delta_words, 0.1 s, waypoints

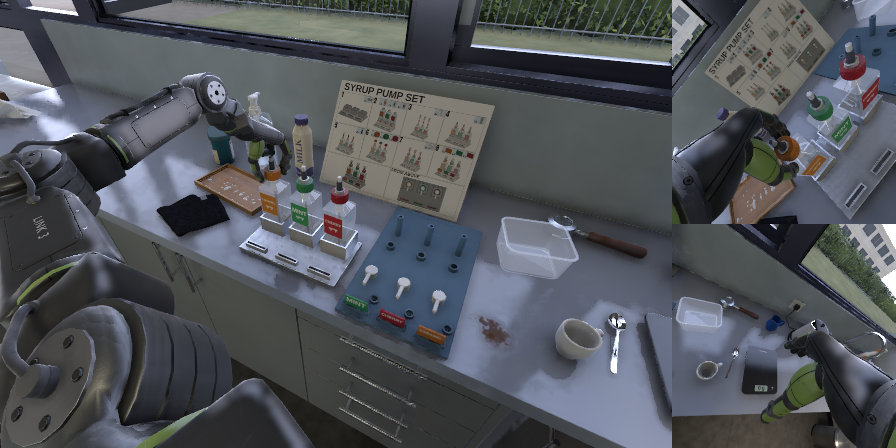R 492 205 208, 0 100 0, 74 0 67, 96, tips 15 -12 123, 21 106 124, 4 106 125, -13 107 122, -28 104 102. L -147 405 646, -1 100 -1, -75 -1 -66, 40, tips 15 -19 125, 24 -74 125, 6 -74 126, -10 -40 62, -22 -39 55. Base. Head 48 41. Camera 577, 0 66 76, 100 0 0

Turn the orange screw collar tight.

R right 1 down 1 away 1 tipaway 0 L right 1 ccw 41 close 1t500499500i500501500m499500500r500500503l501500503 B500500500 E496501
